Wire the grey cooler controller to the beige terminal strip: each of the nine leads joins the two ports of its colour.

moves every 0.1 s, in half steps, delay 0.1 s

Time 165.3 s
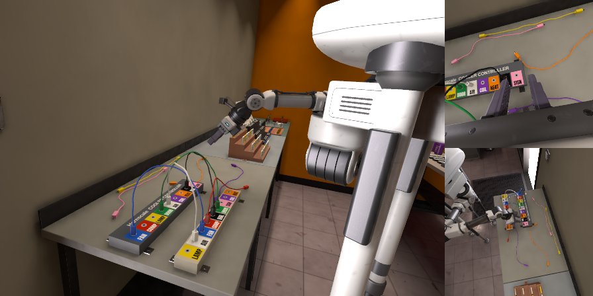C515 R490557477439577521532500595032e617510456

hold
hold
hold
hold
hold
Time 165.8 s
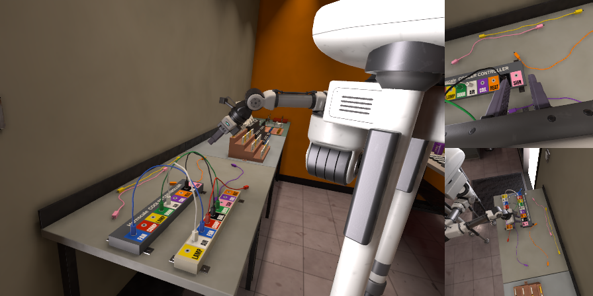C515 R490557476439576521532500595032e617510456

R500476506504498496500
R500454514509494489500
R498446538516490482500e470486515
R496454562520486475500e457492525
R496464579522484471500e447494529
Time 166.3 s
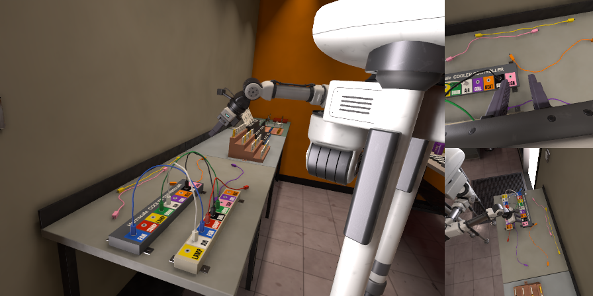C515 R490549481445580524527490596032e614507457

R498468582520482469500e447498529
R510472582520482469500e453498523
R525476581520482469500
R548482570519482468500e487500507
R565488556518482466500e504506501
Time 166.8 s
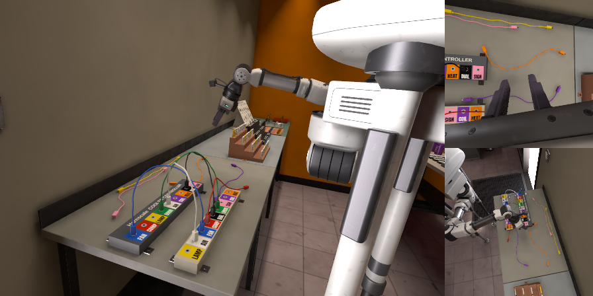C515 R493542502463587532506468595032e602506463

R580498543516482468500e521500490
R586508528515482466500e532486478
R582528507513482465500
R571546493513480465500
R557564481511480465500e524522496
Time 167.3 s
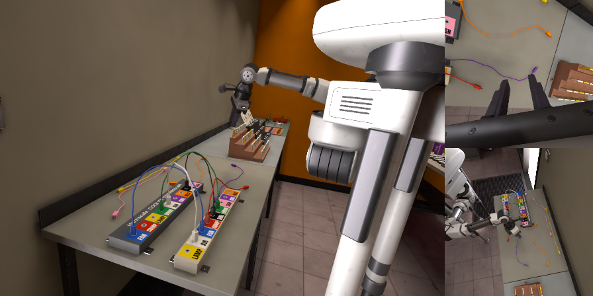C515 R512544509483590539480458588032e607506460

R544570474508480465500e513530504
R532576467506482463500
R526576464506482463500
R521574461505482465500
R516576462502480465500e473492512
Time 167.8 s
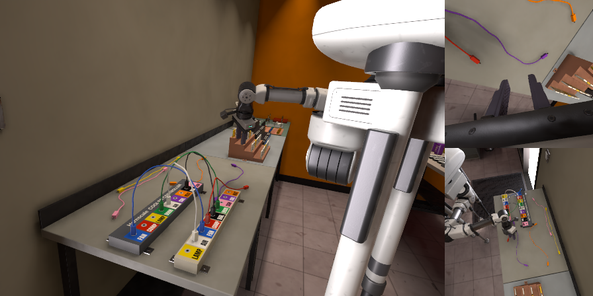C515 R522562502504589545453462580032e610509460

R513576462501480463500
R512576461499482462500
R515576461499482462500
R515576464498482463500
R515576469496484465500e444512526
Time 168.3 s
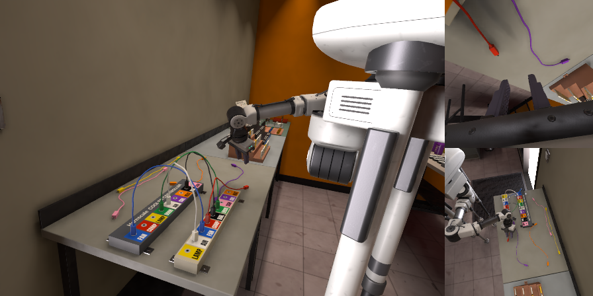C515 R526582492525584548430481569032e601509465

R513576476495486466500e442516526
R512568486496488473500
R510556496496492484500
R506532500
R501512501499500499500
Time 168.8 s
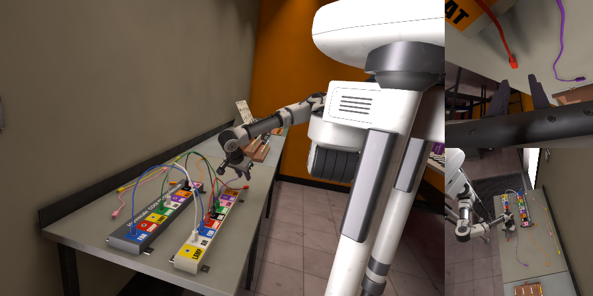C515 R529598488538579548422500562032e589514470

hold
hold
hold
R507516502501502499500
R514532503503504497500
R513542504503504497500
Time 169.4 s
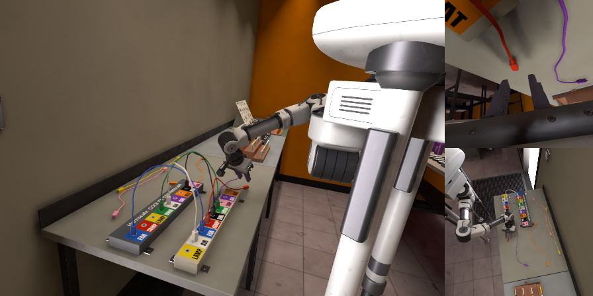C515 R530600488539579548422500563032e589515471

R508538506
R506532506501502499500
R504526504
R503516503
hold
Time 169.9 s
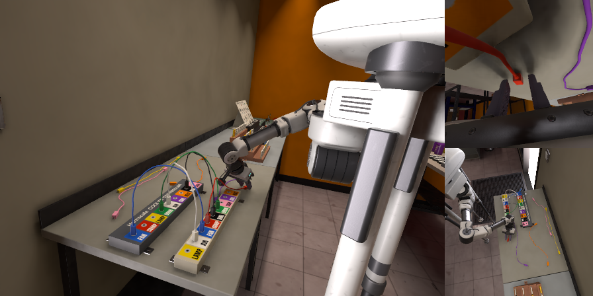C515 R532608490541577548424500564032e587521473

R500502500
R500502500499500501468
hold
R500500500500500500500
hold
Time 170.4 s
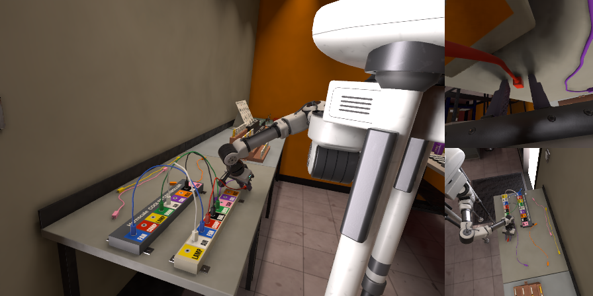C515 R532610490541578548424500564032e588522473

hold
hold
hold
hold
R500476500500500500497
R501452496e507464490
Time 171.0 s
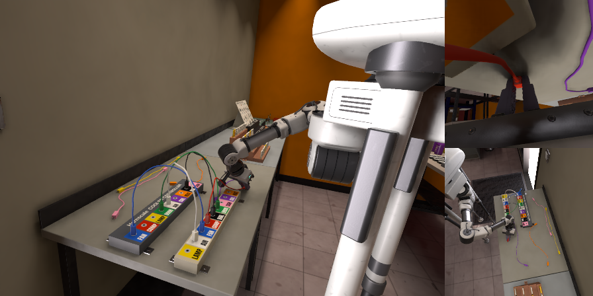C515 R532610490541577548423500564012e588522473

R507426490494496497500e519444482
R517414483486494494500e530434474
R526402475479490490500
R533396468476488487507
R536394462473486487500
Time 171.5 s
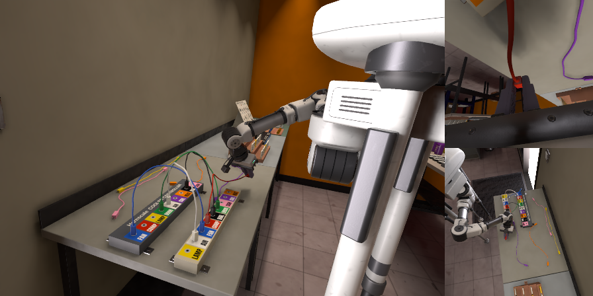C515 R535592487542580544421508561013e593509468

R538394461472488488500
R535394458473488490500e550466460
R531394457473486490500e544486468
R515398449473486490500e524490482
R494404439472486491500e496490496
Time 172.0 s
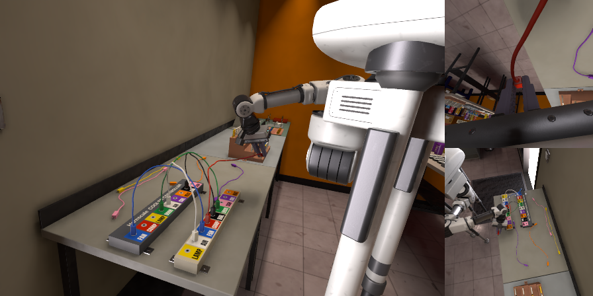C515 R543565477545584531416528547013e606498457

R469416430472486491500e466482508
R448430425472486491500e440468510
R429446424473486492500e419458511
R417460422472486494500e406460512
R409472423470486495500e399474517
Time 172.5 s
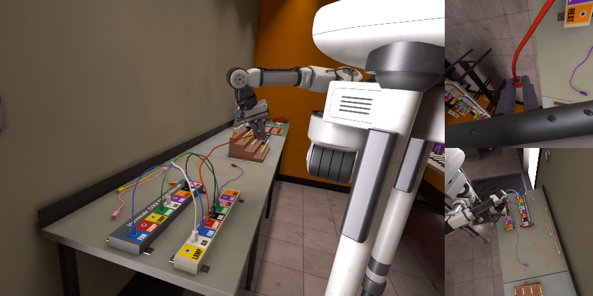C515 R535545460549586517414543528013e597491458

R407480426470486498500e396488519
R405488430472484499500e394500519
R401494432472484499500e389508518
R399498433472486499500e388516513
R399500433472486499500e388520508
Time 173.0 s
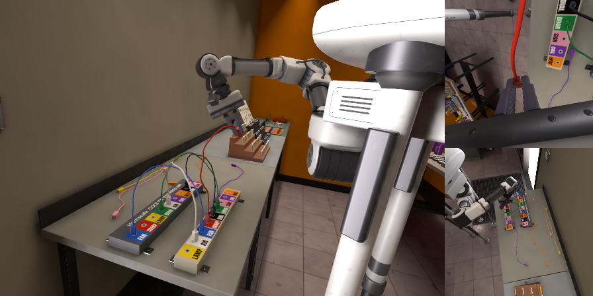C515 R512540441550587502413550504013e570488462

R399504436472486499500e390528504
R399508439472486502500e390536501
R396514441472486502500e393542495
R396518444472486505500e394544488
R395524449472486505500e396550484
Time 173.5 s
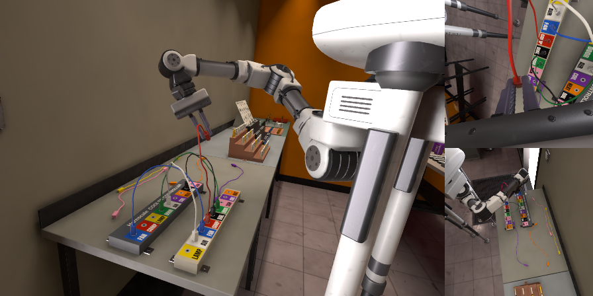C515 R486541425551585487414548481013e542495462

R396530453472486505500e400556480
R397542460473486507500e407552473
R399552470473486507500e416554467
R404564481472486508500e424562470
R411578494472488508500e433574473
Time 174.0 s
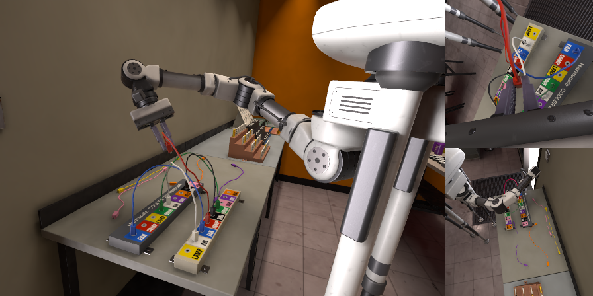C515 R460549413550582473417538460013e517508456

R425590511473488509500e448578481
R436598523474488511500e459580484
R446602527473488512500e466582485
R453606523473488512500e468578481
R466606511474490511500e479574484
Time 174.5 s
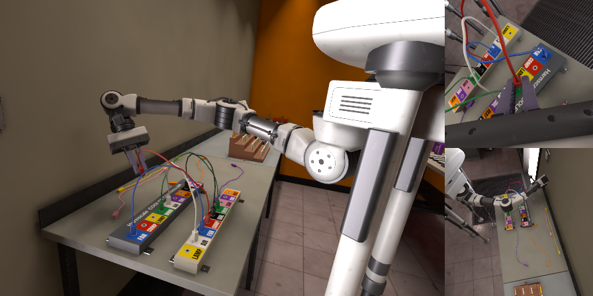C515 R442571414549577459420520443013e503527450

R483600497477490511500e493564493
R508576476480492511500
R526550464484494510500
R533528460
R529518467496500501500
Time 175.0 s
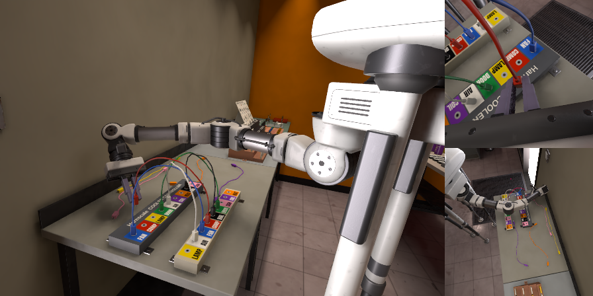C515 R441593410546572448425501434013e504544451

R516508479499500501500
hold
hold
hold
R506506494500500500490
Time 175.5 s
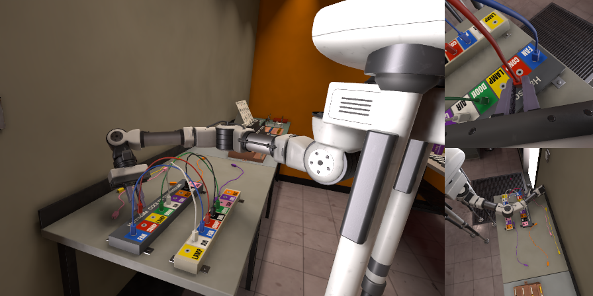C515 R444595406545572448425500434013e506545453

R512514486
R519516479e511508509
R519512476e511502509
R517508478e511500509
R516504482
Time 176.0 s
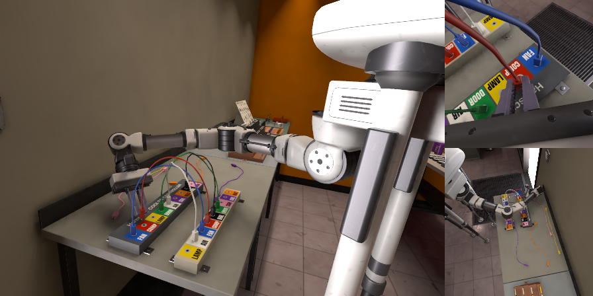C515 R447597403545572448425500434012e508546455

R510502490
R504502496
R500506500
R500510500
R500516500
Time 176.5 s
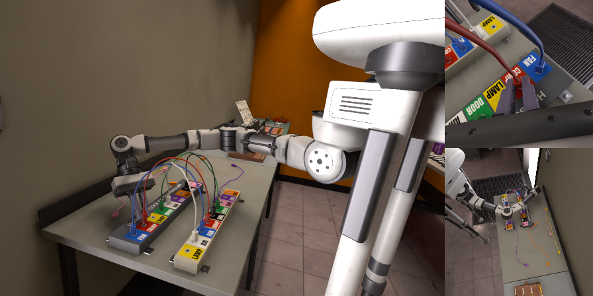C515 R449598400545572448425500434012e509547456

R500520500
R500528500
R500536500504500501500
R500540503506500503500
R500544503507500504500
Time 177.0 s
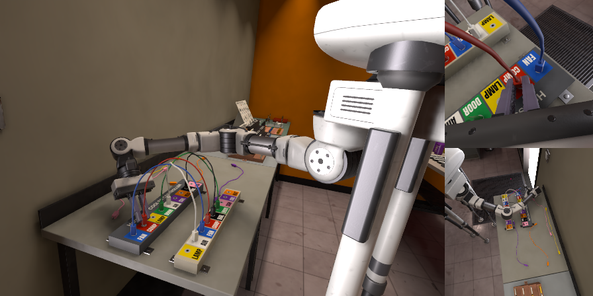C515 R449600400546571447425499434012e509549455

R500544503
R500534503
R500522503506500500500e501496501
R500508503504500499500e503488503
R501500501
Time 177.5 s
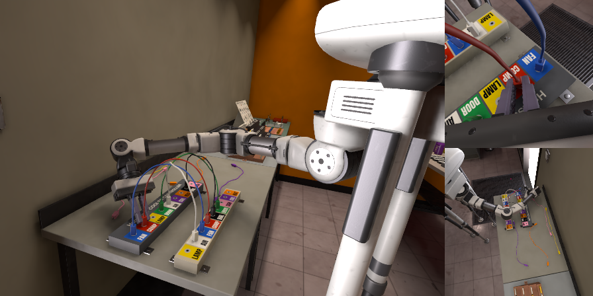C515 R449601400546571447425499434012e509548455

R501496501503500500500
hold
R500496503500500500500
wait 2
R500506503
R500512503500500500510
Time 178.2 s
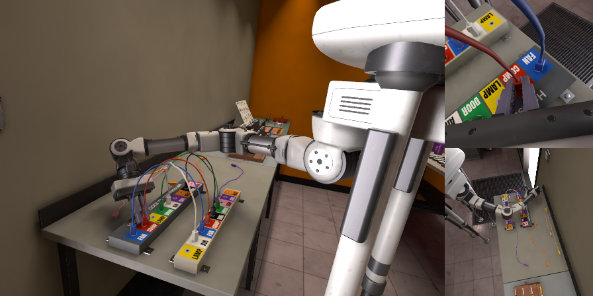C515 R449601400546572448425500434012e509548455

R500508503
R500502503501500499520
hold
R500496500
hold
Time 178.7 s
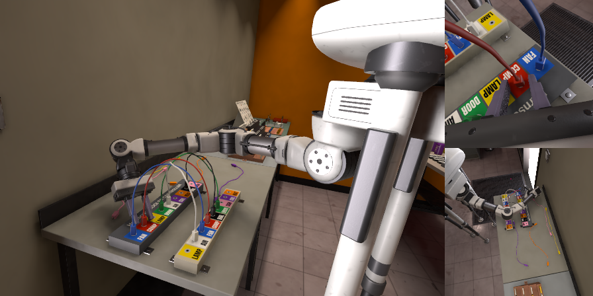C515 R449601400546571447425500434032e509549455

R499496501
R488480514
R477458528
R467436540500500503500e482458490
R465422545501498504500
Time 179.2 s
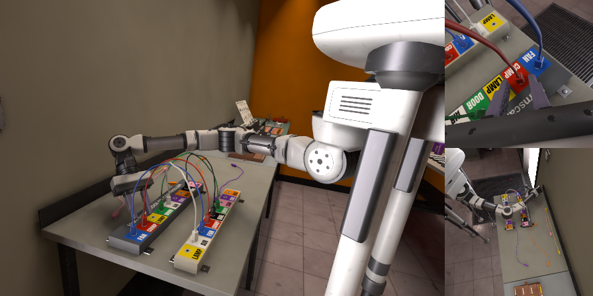C515 R447597403546572448425500434032e508547454

R471406545503496509500
R484396538507494513500e500440500
R497390531507492516500e513426507
R508388526508490517500
R519390523508490517500e529418513
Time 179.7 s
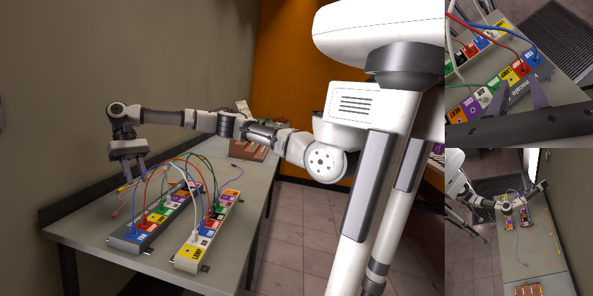C515 R441573413541577452427496431032e506532453

R529394525510490516500e541412513
R546404533508490514500e558422522
R564418544508490514500e572444534
R578438555508490514500e587456541
R587456561508488514500e600466543
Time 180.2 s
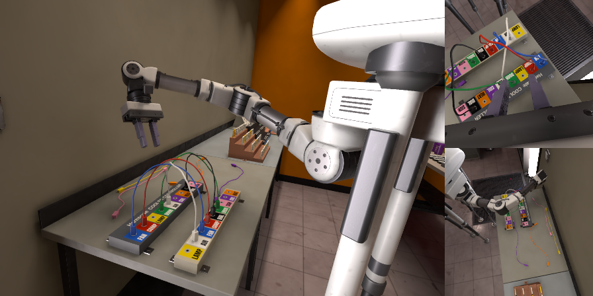C515 R450548421534586461435492425032e518513459

R592472564508488514500e607476542
R596482565508490514500e612486539
R598494567510490513500e614496535
R596502568510488513500e614504529
R595512567510488513500e614512523
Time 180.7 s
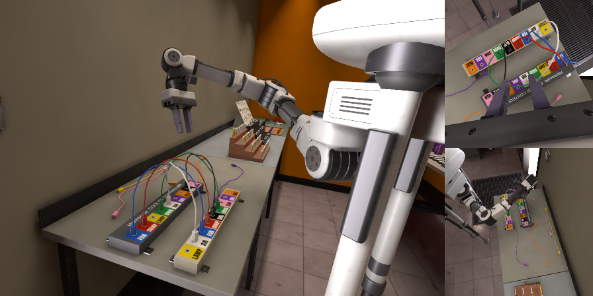C515 R473541437525592471443490418032e546507469

R594522565510488513500e620502512
R588538562511490514500e620496501
R580556557512490513500e610512499
R561582544511488512500e589540503
R540600530511488512474e568556507
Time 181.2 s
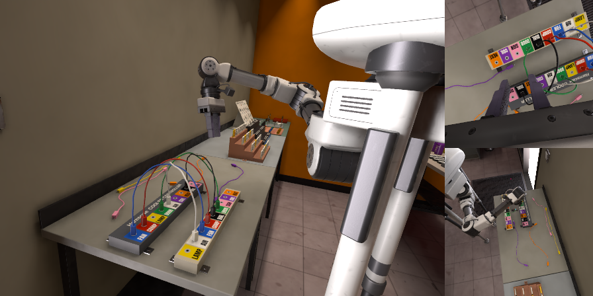C515 R496548453516597482453491412032e575509472

R517612517511488512500e544560508
R500614506511488512500e527556508
R489618500511488512500e514560509
R487614498512490513500e511554506
R490604498511490512500
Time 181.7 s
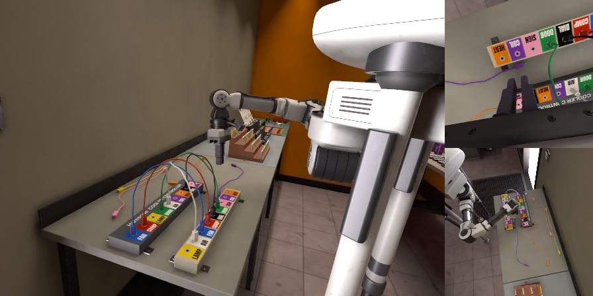C515 R500576457507599492463496407003e586523473

R493592498510492510500
R494576500507494507500
R496560501504496504500
R499534501e497510500
Re500498500
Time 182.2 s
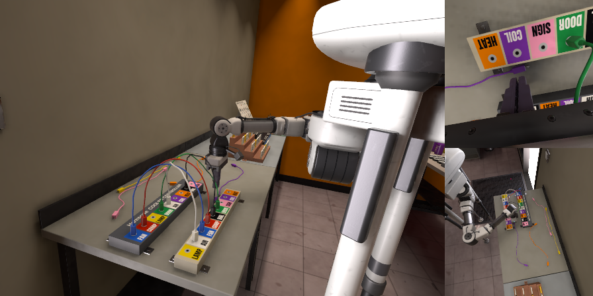C515 R498598457500600500470500405002e587535474

hold
hold
hold
R503524497
R503544494
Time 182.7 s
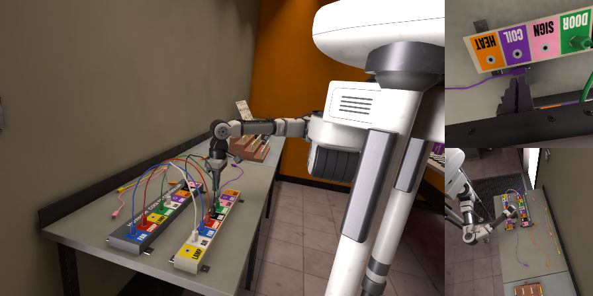C515 R498599457500600500470500405002e587535474

R503546494
R501532499
R500520500
R499514501
R494506508
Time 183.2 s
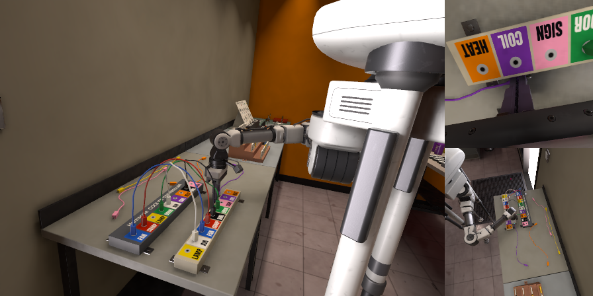C515 R499608456500600500470500405002e588540474

R490506513
R486506517
R484506518
R484506518
R486506517
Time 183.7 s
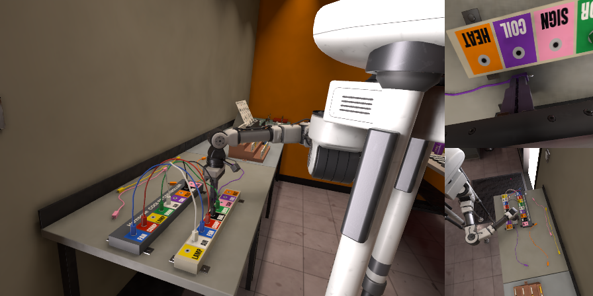C515 R496608459500600500470500405002e586540475

hold
R494502506
R497490503
R499474501501500501530e500480500
R500450500
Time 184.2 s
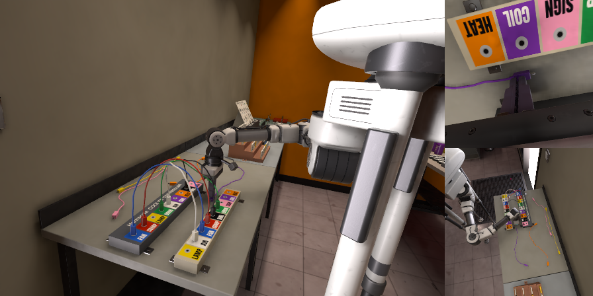C515 R495607461500600500470500405002e584540475

R501438499
R500454500
hold
R500498500
hold
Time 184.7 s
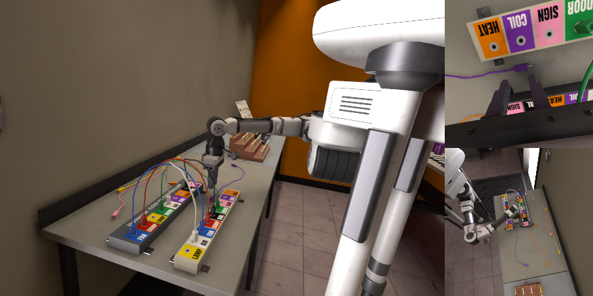C515 R495597461500600500470500405032e585535475

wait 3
R500502500489512503500
R500502497477522505500
R500502497474530505500
R500502497476532504500e520522495
R500502497479534501500
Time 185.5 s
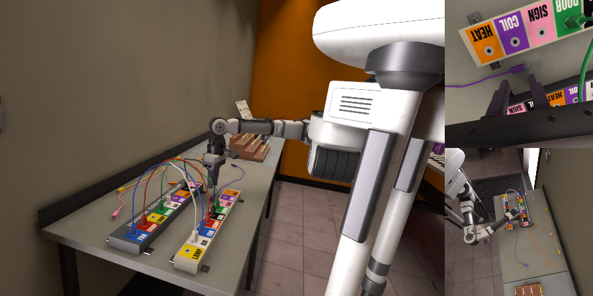C515 R495598460496599489458488410032e587539474

R499500499480536500500
R500502497482536498500
R499500499483536497500e511510497
R500500497483536494500
R500498497483536491500
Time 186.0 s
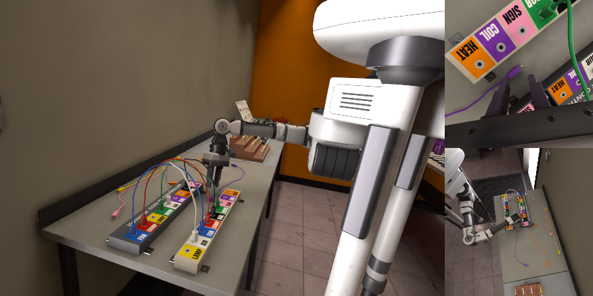C515 R495598460491596473431474433032e591543473

R499498499485536493500
R499500499485536493500e509504497
R501500499485536490500
R500500500486536488500
R500500500486536488500
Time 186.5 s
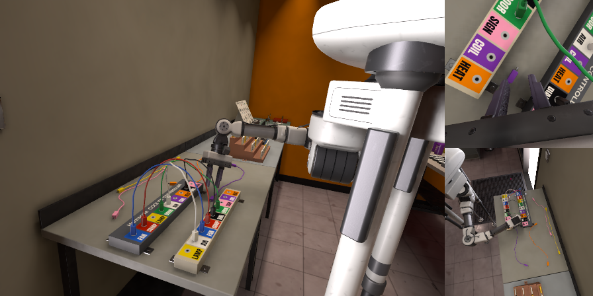C515 R494598459488593464413473459032e592544473

R499500499486536488500
R501500499486536486500e503492500
R501500499488536484500
R500500500488536484500
R499500499488536487500
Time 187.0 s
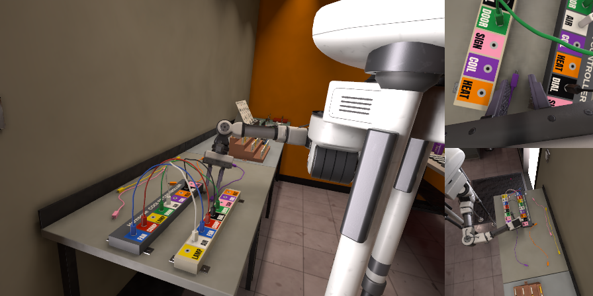C515 R495598459486590458402481491032e593544473

R500500500488534484500
R500500500488534484500e503488500
R500500500488534484500
R500500500489534483500
R500498500488534481500
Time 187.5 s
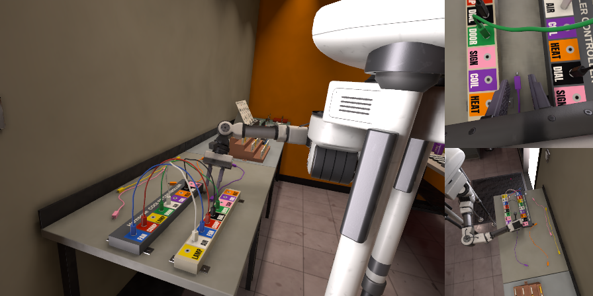C515 R494598459484587453403495523032e594543472

R500500500488534481500
R500500500488534481500
R501500501489534483500e500486500
R500500500489534480500
R500500500489534480500
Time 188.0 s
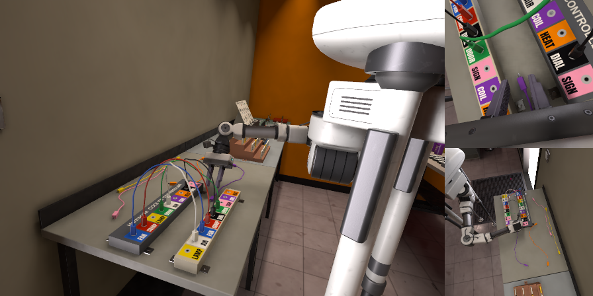C515 R495598459483584449415514550032e594541473

R500502500489534480500
R501500501489534480500
R501500501489532480500e499486501
R500500500489532480500
R500500500489532480500
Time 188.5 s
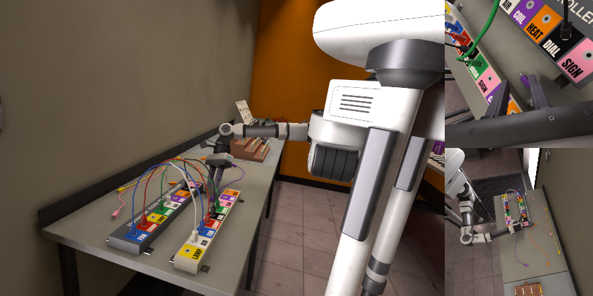C515 R495598459482582446437533570032e594538473

R500500500489532480500
R500500500488532479500e497478500
R500500500489532477500
R500500500489532477500
R500498500490532479500
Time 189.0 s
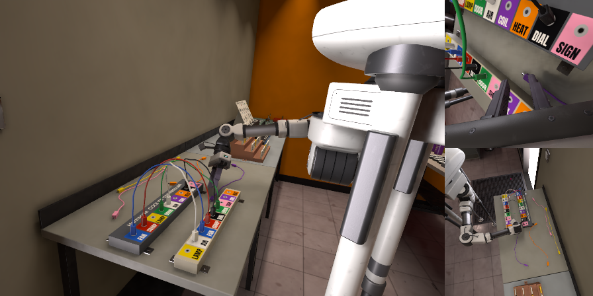C515 R495598459482580443467549580032e593534473

R500500500490532479500
R500500500489532477500
R500502500489532477500
R501502501489532477500e497482500
R501500501489532477500
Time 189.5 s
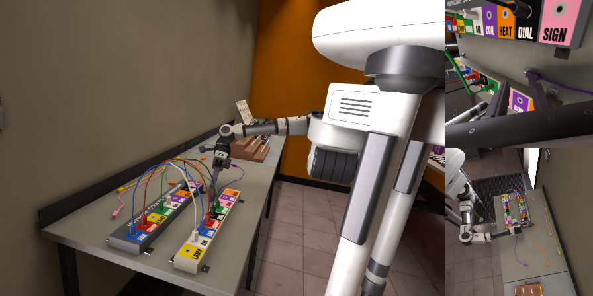C515 R495598459481579441501560580032e592530473

R500500500489532477500
R500502500489532477500
R500500500489530477500e493474498
R501500501491530476500
R499500501491530476500
